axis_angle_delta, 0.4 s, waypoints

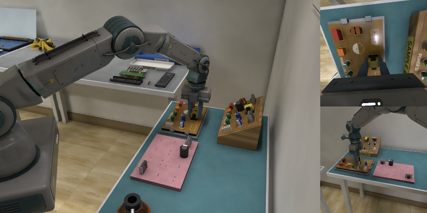R 701 221 42, 0 0 -100, 81 -59 0, 29. Camera 307 -649 616, 24 84 -49, 96 -28 -2

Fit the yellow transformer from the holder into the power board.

position: 0.0 0.0 -0.1; gripper: 4.4
